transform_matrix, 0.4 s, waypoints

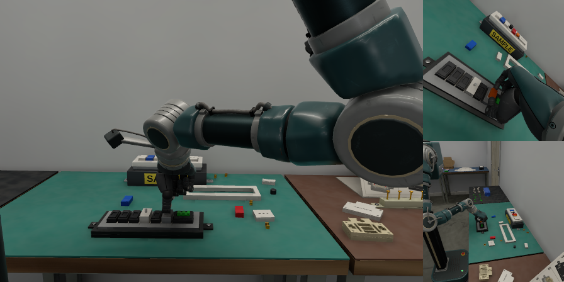R 367 -96 41, -1 0 -100, 100 3 -1, 9, tips 18 30 107, 18 63 108, 7 45 63, -10 42 56, -22 42 51. Base. Camera -224 -176 309, 98 -1 -19, -1 -100 2
matrix: -0.032 0.999 -0.011 0.367 0.999 0.032 0.005 -0.096 0.005 -0.011 -1.000 0.041; gripper: 0.009; thumb: 0.018 0.030 0.107; index: 0.018 0.063 0.108; middle: 0.007 0.045 0.063; ring: -0.010 0.042 0.056; little: -0.022 0.042 0.051
base: 0.000 0.000 0.000

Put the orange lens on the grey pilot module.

matrix: -0.023 1.000 -0.004 0.367 1.000 0.023 0.003 -0.096 0.003 -0.004 -1.000 0.032; gripper: 0.000; thumb: 0.018 0.035 0.104; index: 0.019 0.056 0.105; middle: 0.007 0.044 0.063; ring: -0.011 0.042 0.057; little: -0.021 0.042 0.051
